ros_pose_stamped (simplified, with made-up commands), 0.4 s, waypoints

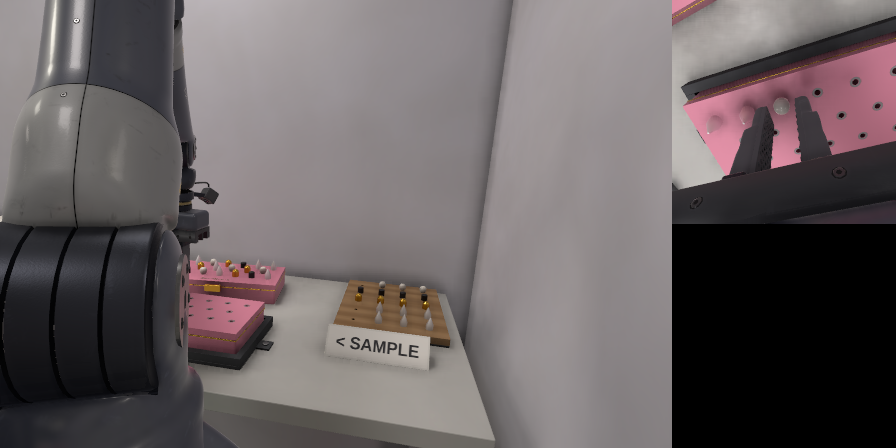R 319 297 941, 1 1 -100, 40 -92 0, 22. Base. Camera -51 -260 1174, 83 52 -19, 54 -84 6
pose: {position: {x: 0.3185, y: 0.2974, z: 0.9405}, orientation: {x: -0.979, y: -0.203, z: -0.004, w: 0.002}}
gripper: {position: 0.0218}
base: {forward: 0.0000, left: 0.0000, turn_left: 0.000}

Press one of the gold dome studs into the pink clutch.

pose: {position: {x: 0.3721, y: 0.2547, z: 0.9640}, orientation: {x: -0.979, y: -0.204, z: -0.004, w: 0.001}}
base: {forward: 0.0002, left: 0.0000, turn_left: 0.000}
